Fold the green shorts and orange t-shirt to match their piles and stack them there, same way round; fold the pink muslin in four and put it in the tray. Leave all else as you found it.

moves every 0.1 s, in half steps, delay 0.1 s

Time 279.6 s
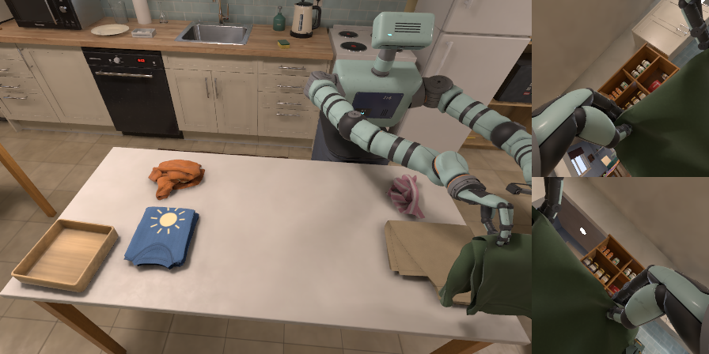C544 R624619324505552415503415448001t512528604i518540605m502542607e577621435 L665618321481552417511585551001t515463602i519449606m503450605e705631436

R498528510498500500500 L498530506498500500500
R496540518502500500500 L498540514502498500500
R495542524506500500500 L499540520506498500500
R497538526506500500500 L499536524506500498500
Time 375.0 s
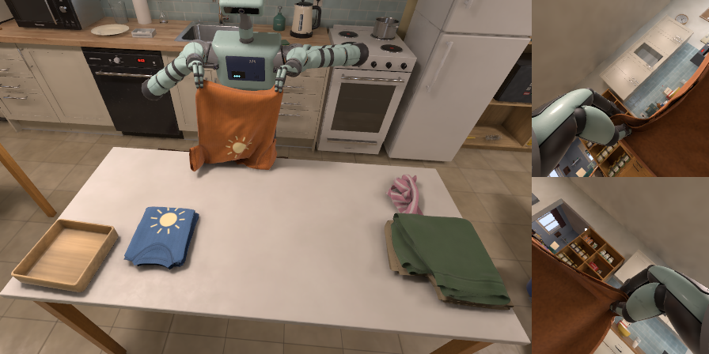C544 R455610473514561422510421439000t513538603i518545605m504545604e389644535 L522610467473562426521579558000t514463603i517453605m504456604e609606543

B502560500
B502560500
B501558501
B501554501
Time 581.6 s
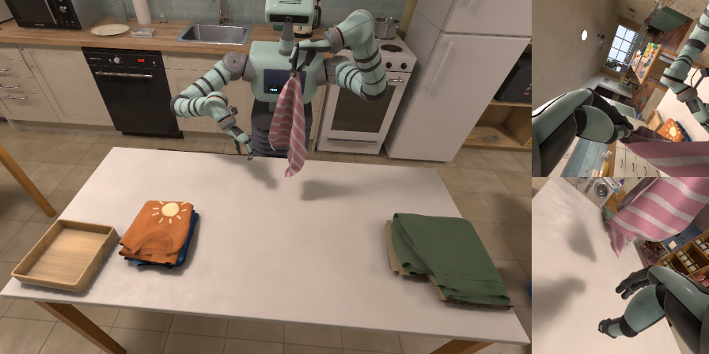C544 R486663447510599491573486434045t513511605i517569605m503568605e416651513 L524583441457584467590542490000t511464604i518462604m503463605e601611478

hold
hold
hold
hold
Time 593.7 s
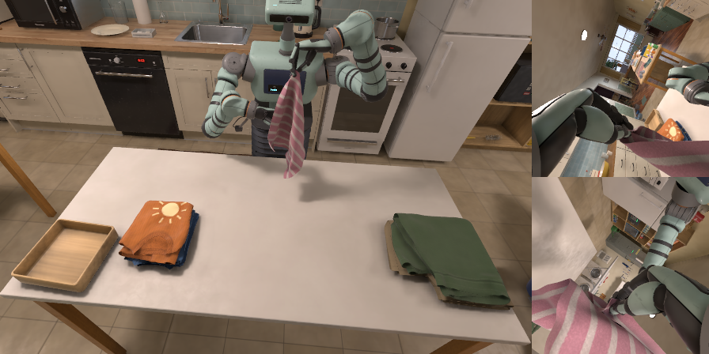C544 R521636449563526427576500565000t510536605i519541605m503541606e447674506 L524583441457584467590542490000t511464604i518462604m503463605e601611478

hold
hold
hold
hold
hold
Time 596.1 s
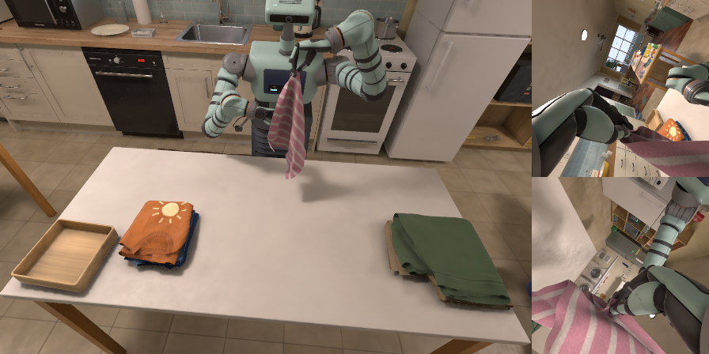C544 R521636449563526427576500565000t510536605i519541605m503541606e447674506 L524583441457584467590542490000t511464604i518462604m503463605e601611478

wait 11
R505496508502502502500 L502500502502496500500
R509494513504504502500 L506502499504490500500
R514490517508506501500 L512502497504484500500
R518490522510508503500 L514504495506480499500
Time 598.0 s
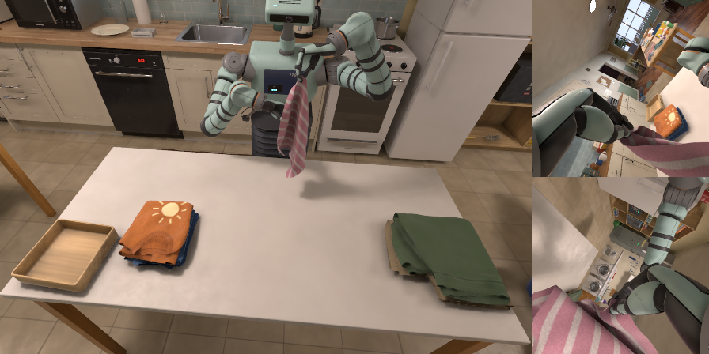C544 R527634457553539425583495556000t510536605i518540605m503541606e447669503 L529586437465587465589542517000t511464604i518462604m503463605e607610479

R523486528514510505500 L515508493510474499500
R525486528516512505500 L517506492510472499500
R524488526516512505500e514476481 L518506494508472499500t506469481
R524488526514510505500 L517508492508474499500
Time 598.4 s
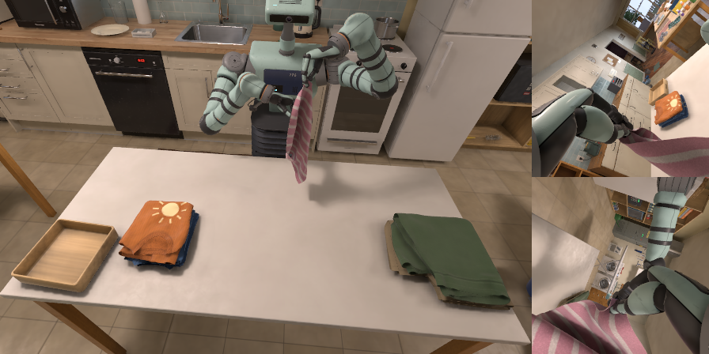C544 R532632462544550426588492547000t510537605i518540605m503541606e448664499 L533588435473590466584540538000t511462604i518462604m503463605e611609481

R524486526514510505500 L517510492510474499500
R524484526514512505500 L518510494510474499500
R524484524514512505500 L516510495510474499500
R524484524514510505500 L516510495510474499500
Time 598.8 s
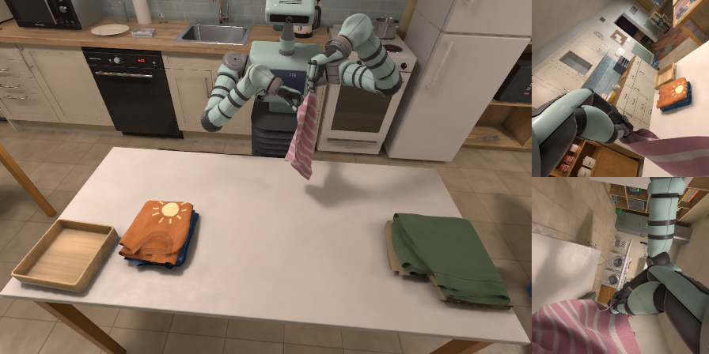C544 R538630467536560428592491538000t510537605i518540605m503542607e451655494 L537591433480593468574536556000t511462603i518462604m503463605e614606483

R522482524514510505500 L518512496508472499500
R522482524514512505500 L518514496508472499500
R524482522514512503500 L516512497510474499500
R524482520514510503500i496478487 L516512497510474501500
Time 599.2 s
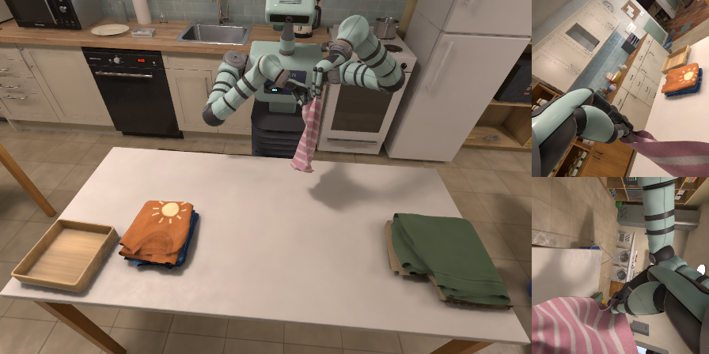C544 R543627472527568432595490529000t511537605i518539605m503542607e455645489 L541595432486595471561531573000t511461603i518462604m503463605e616604484

R522482520516510505500 L516514499510474499500
R522480520516512505500e527456487 L516516499510474499500
R524480520514512505500 L516516501510474499500
R524480518514512505500 L518516500510474499500
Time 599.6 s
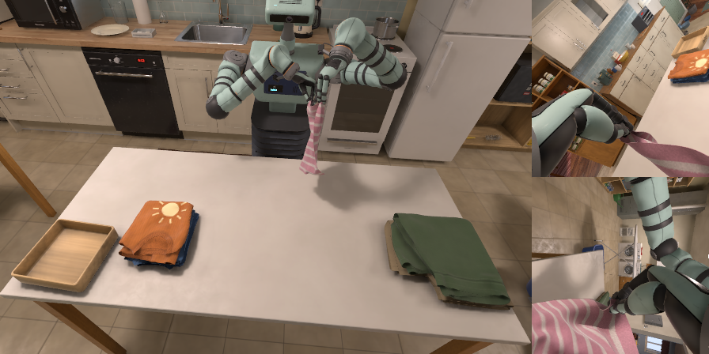C544 R548624476519577439598491519000t510537605i518540605m503541606e461634486 L545599431491597477545525586000t511461603i518462604m503462605e617602486

R522478518514512505500 L518516500508472499500
R522478516514512503500 L516516503508472499500
R524480516514510503500 L516516503510474499500
R522480516514510505500t507537479 L516516503510474499500
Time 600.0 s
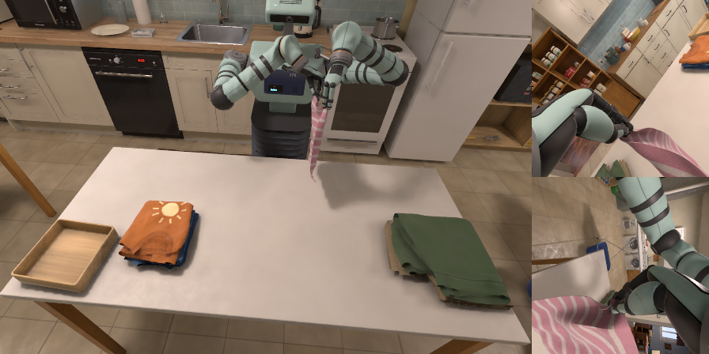C544 R553621479511584447599493509000t511537605i518540605m503541606e466623485 L550604431496598482527518595000t511461603i518462604m503462605e618600487

R521478514514512505500 L516516503510474499500
R523478514514512505500 L516516503510474499500
R523478514514512503500 L518518504510474499500
R521478512514510503500 L518518504510474499500
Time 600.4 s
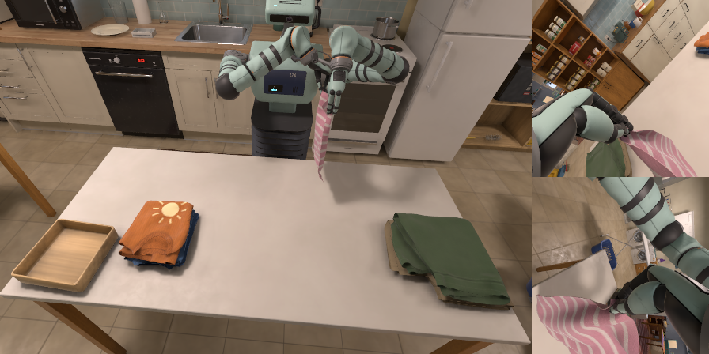C544 R558617482503590456600496499000t511537605i518540605m503541606e472613486 L554608431499599489507511599000t511461603i518462604m503462605e618597488

R519480510512510503500 L514516505508476499500
R515482511510510503500 L512514505508478499500
R511484509508508503500 L509510505506482499500
R509488505506504501500 L505506506504488500500
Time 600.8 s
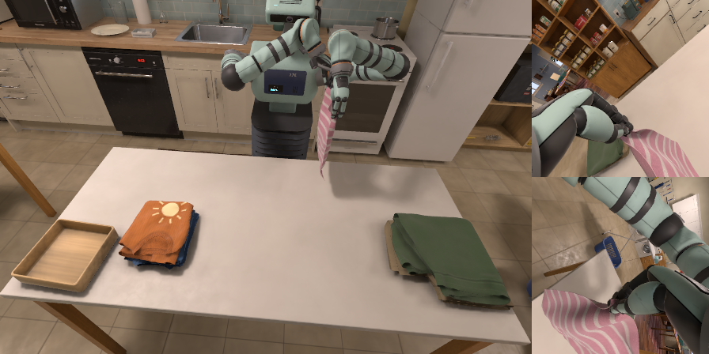C544 R562613484497593464600500492000t511537605i518540605m503541607e477606488 L557612432500600495491505599000t511461603i518462604m503462606e618595489

R504492504504502500500 L502502504502494500500
hold
hold
hold
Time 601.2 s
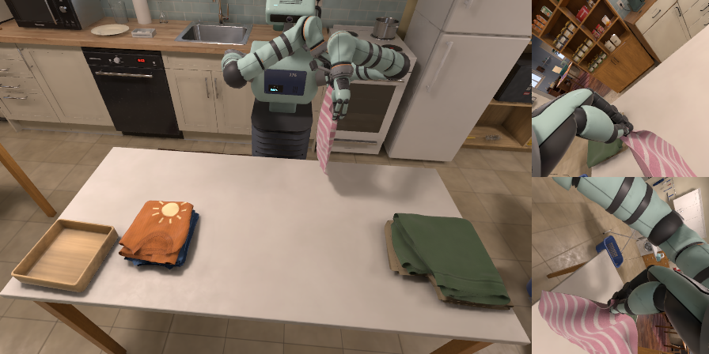C544 R563613484497594466600500491000t511537605i518540605m503541607e478605488 L558613432500600496488504599000t511461603i518462604m503462606e618595489

hold
L496496504
R496496504 L494496503
L494496503
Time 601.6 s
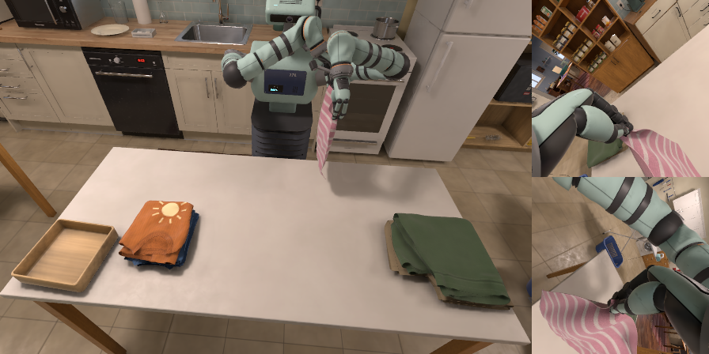C544 R562613484497594466600500491000t511537605i518540605m503541607e478605488 L558613432500600496488504599000t511461603i518462604m503462606e618595489

R496498502
R496498502
hold
hold
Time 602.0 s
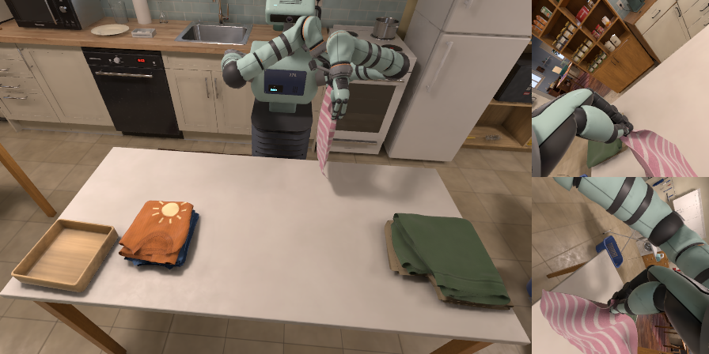C544 R562613484497594466600500491000t511537605i518540605m503541607e477605488 L557613432500600496488504599000t511461603i518462604m503462606e618595489

hold
hold
hold
E502509
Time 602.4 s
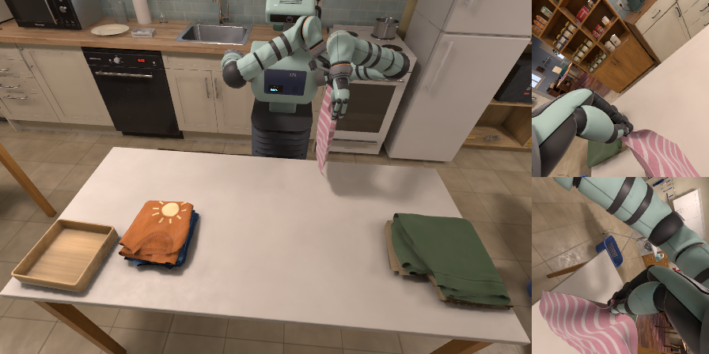C544 R562613484497594466600500491000t511537605i518540605m503541607e477605488 L557613432500600496488504599000t511461603i518462604m503462606e618595489

E507532
E515562
E520583
E521585
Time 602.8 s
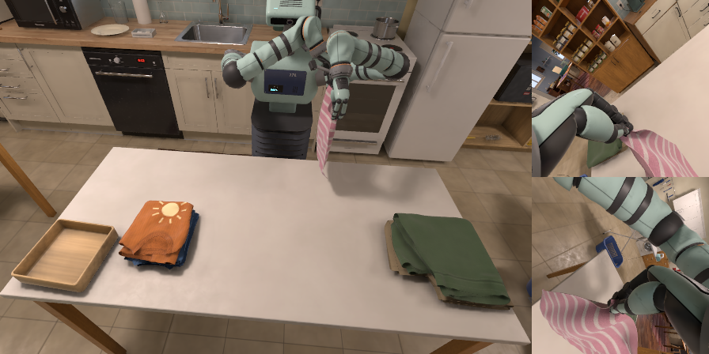C544 R562613484497594466600500491000t511537605i518540605m503541607e477605488 L557613432500600496488504599000t511461603i518462604m503462606e618595489

E515565
hold
hold
hold
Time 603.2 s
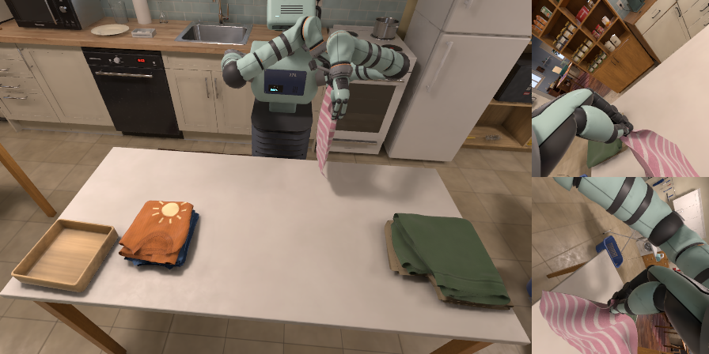C544 R562613484497594466600500491000t511537605i518540605m503541607e477605488 L557613432500600496488504599000t511461603i518462604m503462606e618595489

hold
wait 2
R498498502 L498498504
R498506502e502516496 L498506502
R498516502e500526494 L498516498
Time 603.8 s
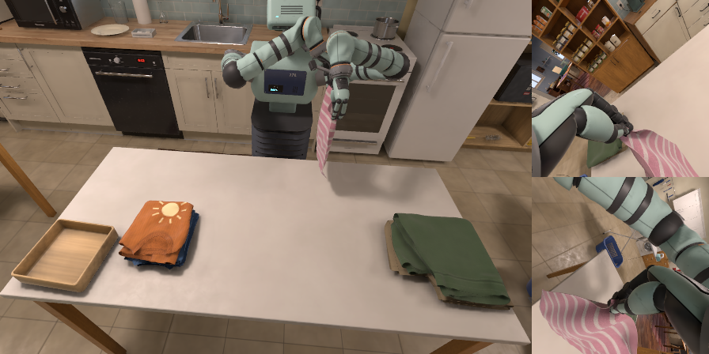C544 R562614484497594466600500491000t511537605i518540605m503541607e477606488 L557614432500600496488504599000t511461603i518462604m503462606e618595489

R500528502 L498528494
R500538502 L498538492
R500544500 L500544494
R498548500 L498546494
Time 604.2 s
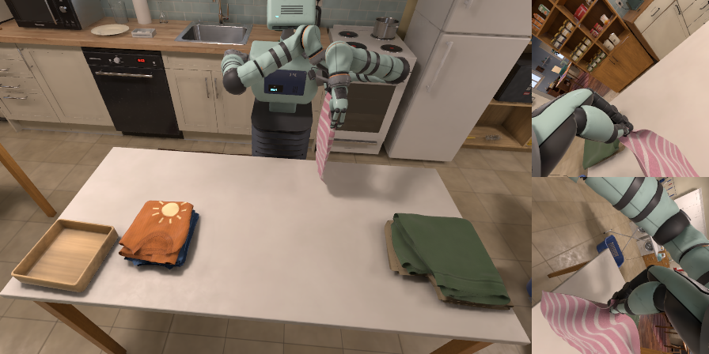C544 R563622484497594466600500491000t511537605i518540605m503541607e477612487 L558622430500600496488504599000t511461603i518462604m503462606e619600487

R498548502 L498548496
R498546504 L498548498e502534490
R498546504 L498546498e502536490
R496546502 L496544500
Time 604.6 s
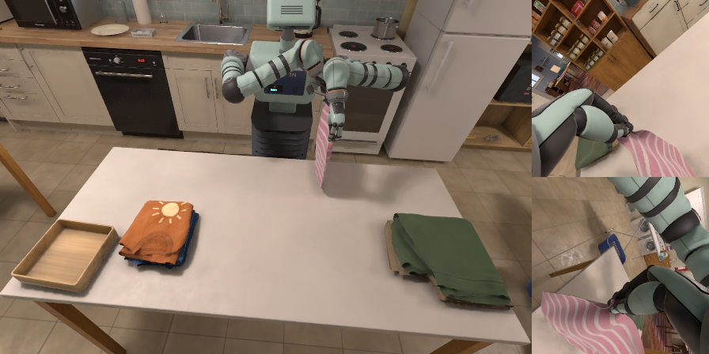C544 R563633484497594466600500491000t511537605i518540605m503541607e476621486 L557634428500600496488504599000t511461603i518462604m503462606e620606486

R486544504e486546498 L488542504
R476542506e478546500 L476542506
R468542506e468544502 L466542506
R462540506e464540504 L462540506
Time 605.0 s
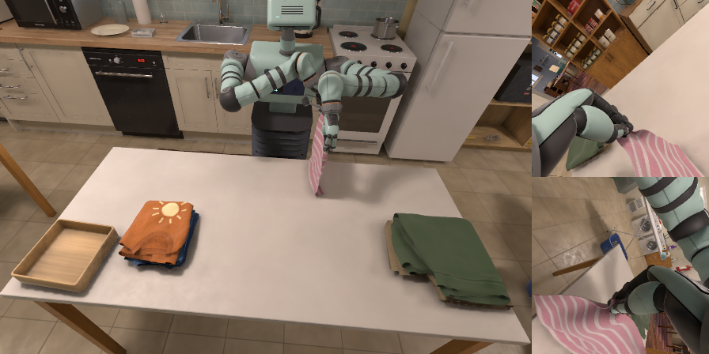C544 R558644484497594466600500491000t511537605i518540605m503541607e471630486 L553644429500600496488504599000t511461603i518462604m503462606e618611484

R462536506e462538504 L462536506
R462534506e462536506 L464534506
R462532506e462534508 L462532506
R460530506e460534510 L460530508
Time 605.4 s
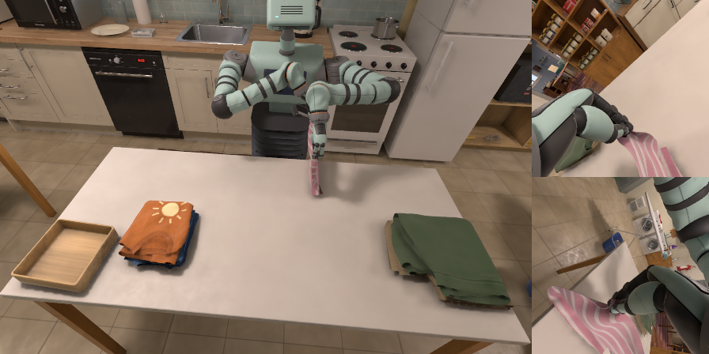C544 R550652485497594466600500492000t511537605i518540605m503541607e462638487 L545652429501600496488504599000t511461603i518462604m503462606e612615480

R458528506e458534514 L458528508
R456528507 L456526505
R454528507 L454526505
R454526505 L454526507
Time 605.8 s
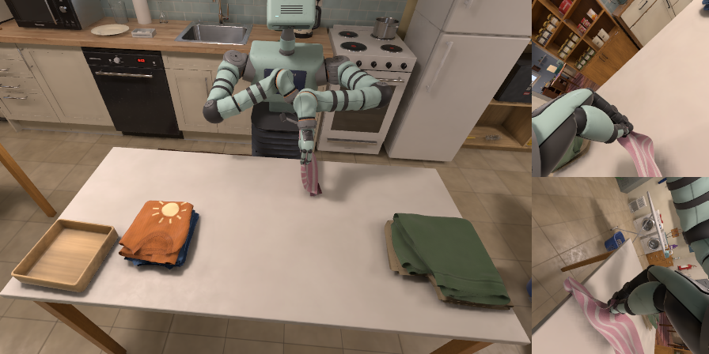C544 R540659486497594465600500492000t511537605i518540605m503541607e452645490 L536659430501600496488504599000t511461603i518462604m503462606e604618478

R456524505 L454524507
R456526505 L456524507
R456526505 L458524506
R456524505e456532529 L456524505
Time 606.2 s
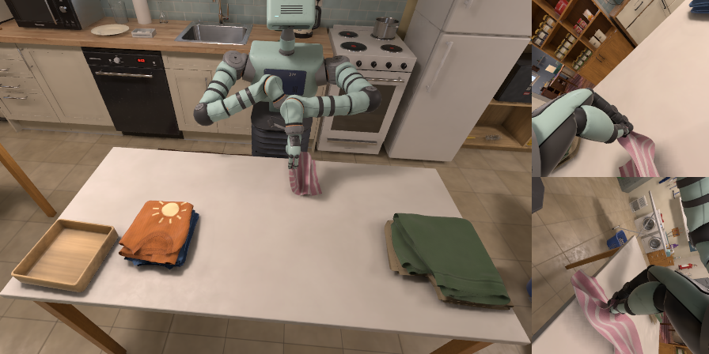C544 R531665487497594465600500491000t511537605i518540605m503541607e442650495 L526665431501600496488504599000t511461603i518462604m503462606e595621476

R456522505e456532531 L456524507
R456524505e456528535 L456524507
R456524507e454524537 L456522505
R454522507e454520541 L456520507
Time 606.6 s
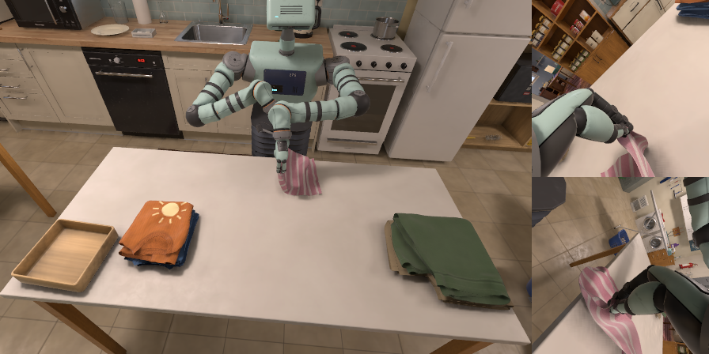C544 R521671488497594465600500491000t511537605i518540605m503541607e432657503 L515671432501600497488504599000t511461603i518462604m503462606e586625475

R454522505e453520543 L454520507
R456520505e455516545 L454520507
R458520506e459514544 L458520506
R464516506e466510542 L464516506t506471482
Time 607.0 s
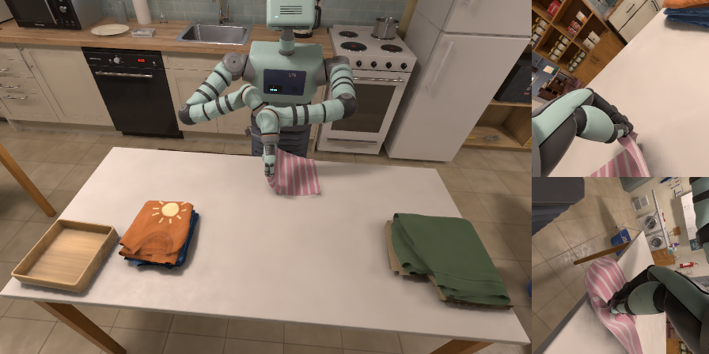C544 R510676488497594466600500492000t511537605i518539605m503541607e421660513 L505676433501600496488504599000t511461603i518462604m503462606e575628476

R472512504e474506532 L474510506
R482506504e482504522 L482504504
R492502504e492502512 L492502504
Re498500504 L500498502
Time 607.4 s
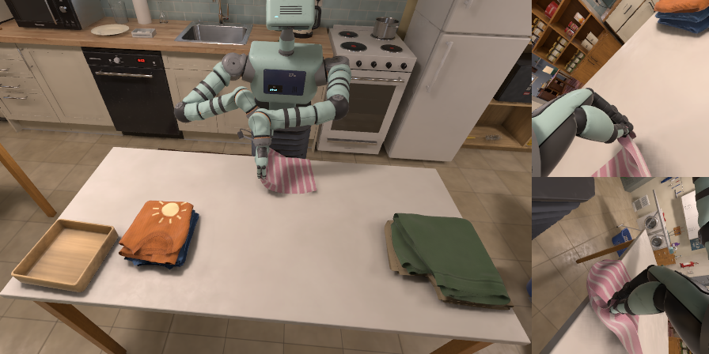C544 R505678489497594466600500491000t511537605i518539605m503541607e417661518 L500679433501600496488504599000t511461603i518462604m503462606e571629477

hold
hold
hold
hold
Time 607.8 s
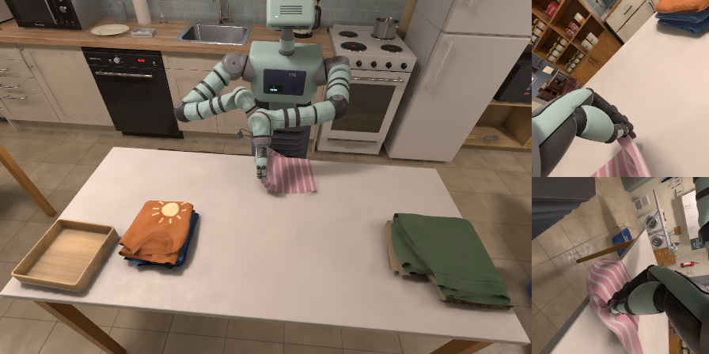C544 R505678489497594466600500491000t511537605i518539605m503541607e417661518 L500679433501600496488504599000t511461603i518462604m503462606e571630477

R504498500 L504496502
R506498500 L506496500
hold
hold
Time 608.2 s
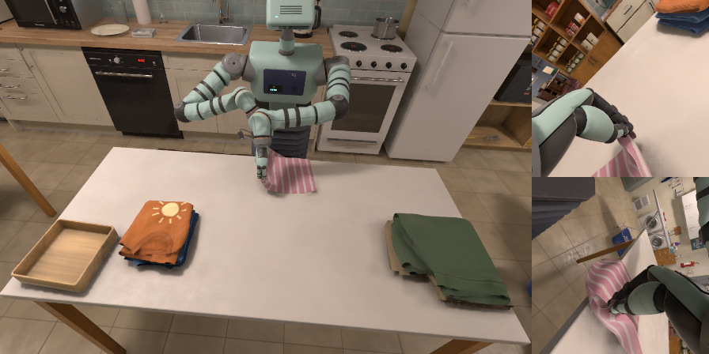C544 R506679489497594466600500491000t511537605i518539605m503541607e417661518 L501679433501600496488504599000t511461603i518462604m503462606e571630477

hold
hold
hold
hold
R508490502 L508490502
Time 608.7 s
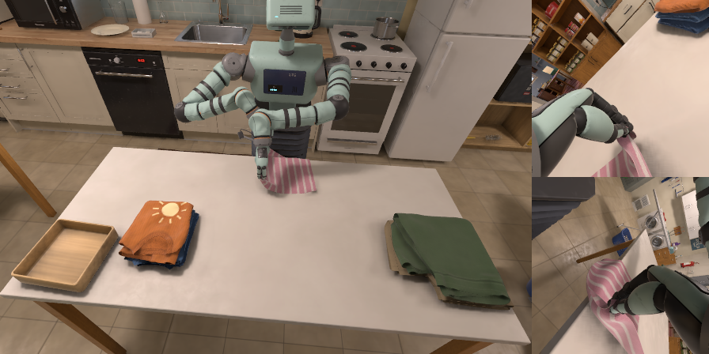C544 R506679489497594466600500491000t511537605i518539605m503541607e417661518 L501679433501600496488504599000t511461603i518462604m503462606e571630477

R512484504 L516484504
R518478504 L524478504
R524474504 L528474504
R528472504 L534472504
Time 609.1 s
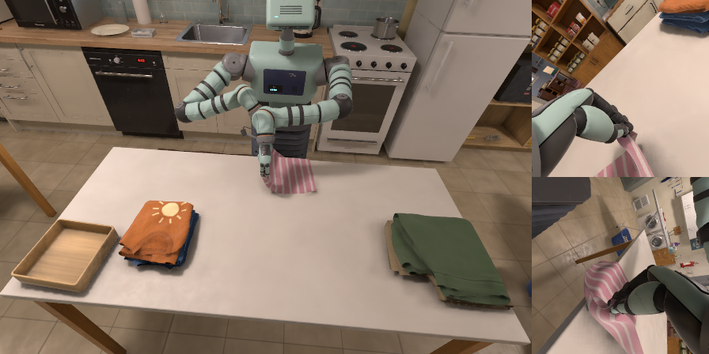C544 R509675489497594466600500491000t511537605i518539605m503541607e420658513 L505675434500600496488504599000t511461603i518462604m503462606e576627476

R532474506 L538474504
R534478506 L540478504
R534484504 L540484504
R534490504 L540490502
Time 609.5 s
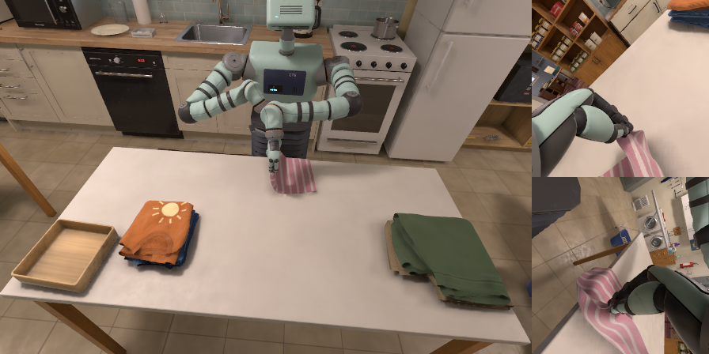C544 R516671490497594466600500491000t511537605i518539605m503541607e427655505 L513671434500600496488504599000t511461603i518462604m503462606e584625475

R534496504 L542496502
R536498504e538510480 L544498504
R538500506e540512482 L544500504
R540502506 L544502505
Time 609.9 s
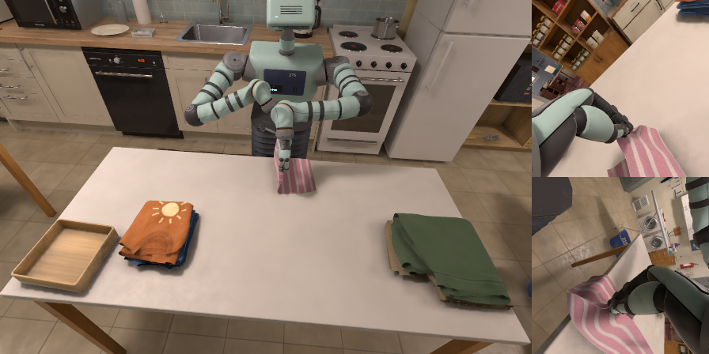C544 R524671490497594466600500491000t511537605i518539605m503541607e435656500 L523671434500600496488504599000t511461603i518462604m503462606e594625475

R538504504 L544502504
R538504504 L542504504
R536504504 L540506502
R534508502 L540510502
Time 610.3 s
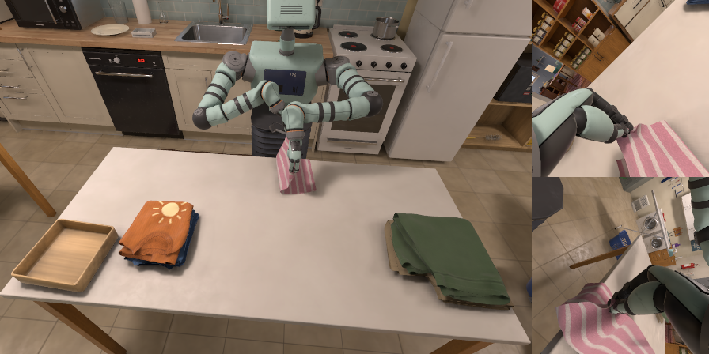C544 R532672491497594466600500491000t511537605i518539605m503541607e443656497 L532672435500600496488504599000t511461603i518462604m503462606e602625477

R534514502 L538514502
R534520504 L536518502
R534522502 L534522502
R532526502e530530508 L532526502
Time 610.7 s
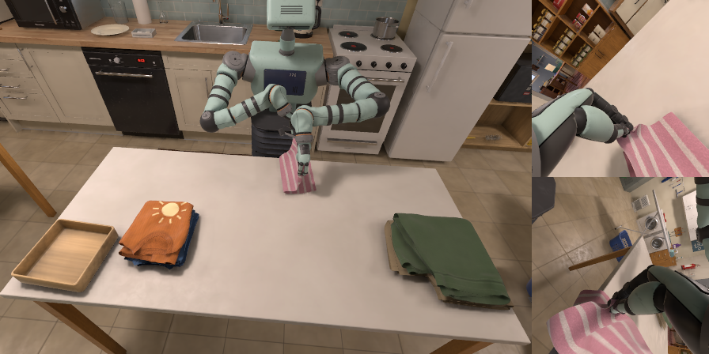C544 R540677491497594466600500491000t511537605i518539605m503541607e451660496 L540677435500600496488504599000t511461603i518462604m503462606e610628479

R532528502e528532510 L532528502
R530528502e526528508 L532528500
R528528502e522524508 L530528500
R524526502e520522510 L526526502
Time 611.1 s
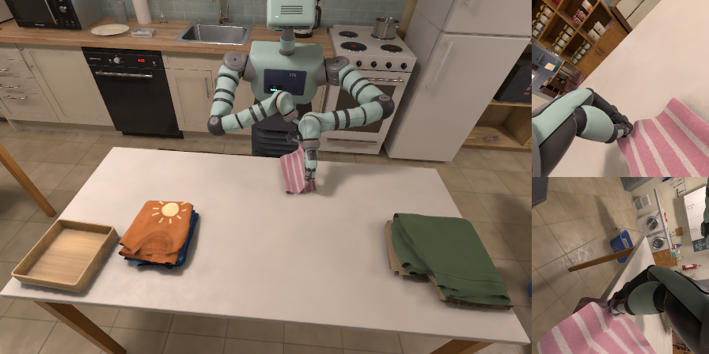C544 R546684491496594466600501491000t511537605i518540605m503542607e457666498 L547684435500600496488504599000t511461603i518462604m503462606e616632481

R522522502 L522522502
R516518502 L516518502
R510512502 L510512502
R504504502
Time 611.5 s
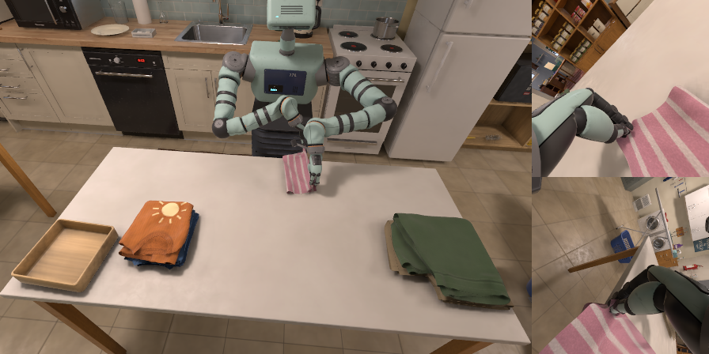C544 R550689491497594466600500491000t511537605i518540605m503542607e460669499 L551689435500600496488504599000t511461603i518462604m503462606e619634483

hold
hold
hold
hold
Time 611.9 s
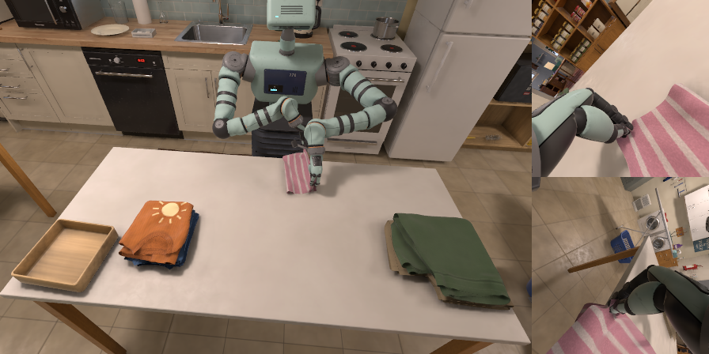C544 R551689491497594466600500491000t511537605i518540605m503542607e460669499 L551689435500600496488504599000t511461603i518462604m503462606e619634483

R498498502 L498498502
R496498502 L496498502
hold
hold
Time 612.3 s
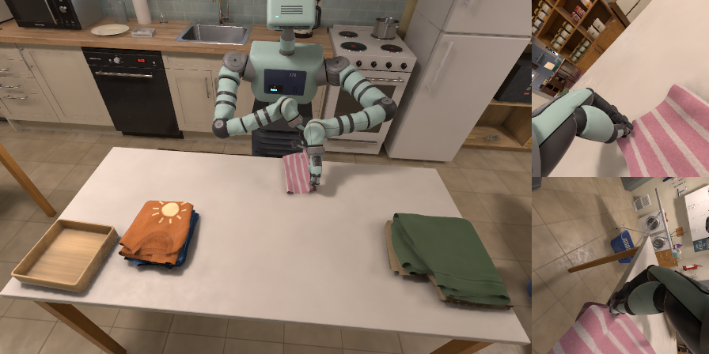C544 R550689491497594466600500491000t511537605i518540605m503542607e460669499 L551689435500600496488504599000t511461603i518462604m503462606e619634483

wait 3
R500500504 L502502502
R502506504 L504508502
R504508504 L504510502
R504508504 L504510504
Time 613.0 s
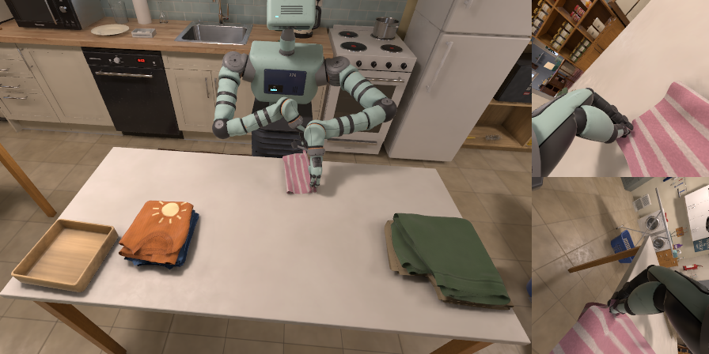C544 R551690491497594466600500491000t511537605i518540605m503542607e460670500 L552691435500600496488504599000t511461603i518462604m503462606e619636483

R504508504 L504510504
R504506504t507536480 L504508502
R504502502t505528486i497485491m501490493 L502504500t505479489i498514493m501507495
R506500502t503514495i499493497m501495497 L502500498t503493497i499503498m501500498
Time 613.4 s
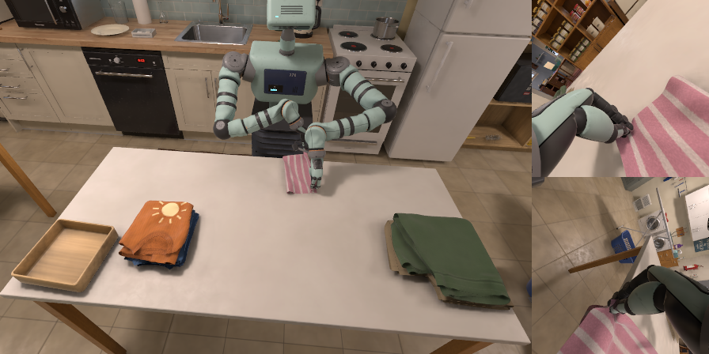C544 R552692491497594466600500491000t511537605i518540605m504542607e461671501 L553693435500600496488504599000t511461603i518461604m503462606e620637484

R506500502t502496499i500506501m500504498 L500500496t502509501i500490501m500490499
R504500500t501498500i499503501m499500499 L500498496t502504502i500495501m500495500
R504498500t502493499i499508500m499505498 L500496496t502511502i500490500m500490500
R506498502t502497499i498503500m499501499 L500496496t502510502
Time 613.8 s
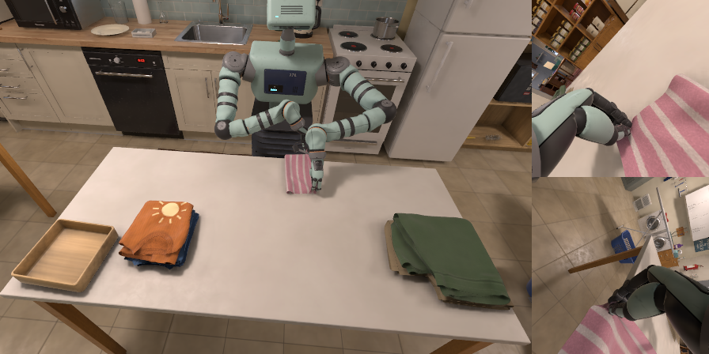C544 R553693491497594466600500491000t512534605i518545606m504545606e462672501 L553693433500600496488504599000t512464604i518455605m504455605e620637484

R506498504t502491498i498509498m499507498 L500496496t502516500i499488499m500487499
R506498502t500497500i499504500m500503500 L500496494t500505500i499495500m500496500
R506498500t500493501i500507500m501507501 L500496494t500505500i500495501m500495501
R508498502 L500496494t499503500i500497501m500498501
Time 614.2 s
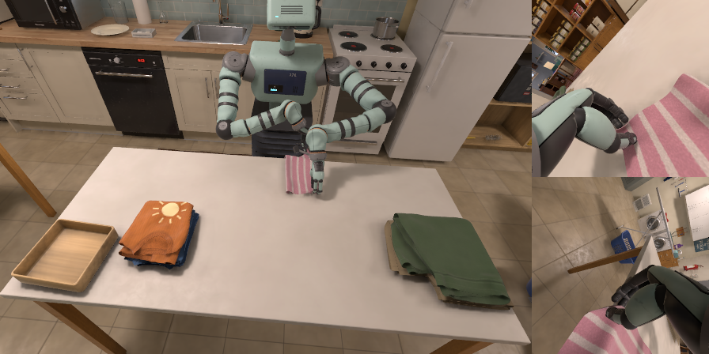C544 R555693491497594466600500491011t513528604i517551605m503551605e464672500 L553693432500600496488504599017t513475605i517445605m504446605e619637483

R508496502t500491500i501509500m500509500 L500496494t500508500i500492501m500492501
R508496502t500498500i501501500m500502500 L500496494t500502500i500499500m500499500
R510498504t500494500i500505500m500506500 L502496492t500506500i500495500m500495500
R514498504t500498500i500502500m500502500 L506496488t500501500i500499500m500499500
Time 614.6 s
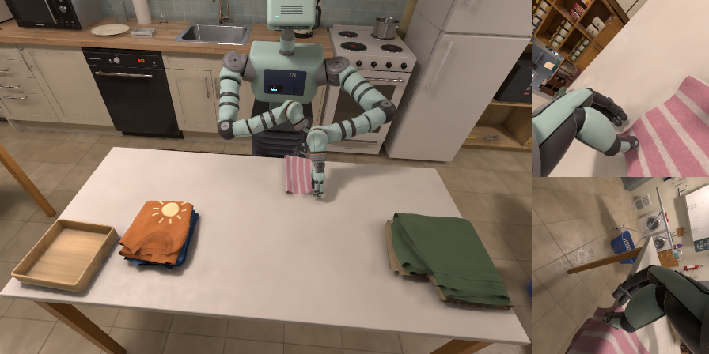C544 R557693491497594466600500491022t513522605i518557605m503557605e466671500 L554693430500600496488504599026t513480605i517441606m504441606e619637483

R516496504t500492500i500508500m500508500 L506496486t500506500i500494500m500494500
R516494504t500498500i500501500m500501500 L506492488t500501500i500499500m500499500
R510484504t500494500i500505500m500505500 L504482492t500504500i500496500m500496500
R504472504t500498500i500501500m500501500 L502470496t500501500i500499500m500499500
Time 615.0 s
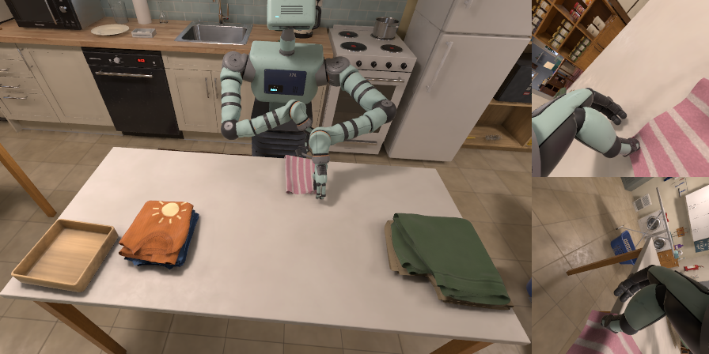C544 R561692491497594466600500491032t513517605i518562605m503562605e469671500 L555692427500600496488504599034t513484605i518437606m504437606e619636483

R504466506t500496500i500504500m500504500 L502464498t500503500i500497500m500497500
R502466506t500498500 L502466500
R502478504 L500478500
hold
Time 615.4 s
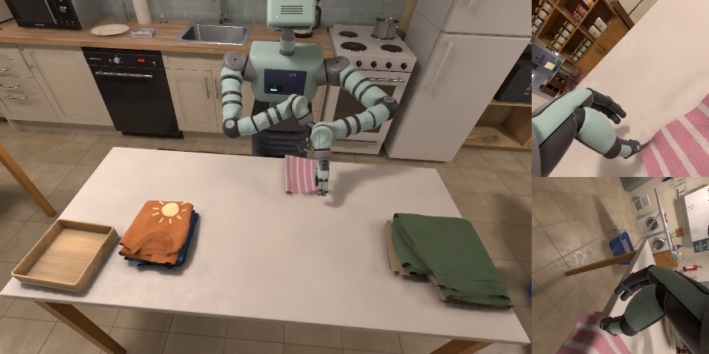C544 R561686492497594466600500491039t513513605i518565605m503566605e471667497 L556686426500600496488504599039t513486605i518434606m504435606e620633483

L498496502
hold
hold
hold
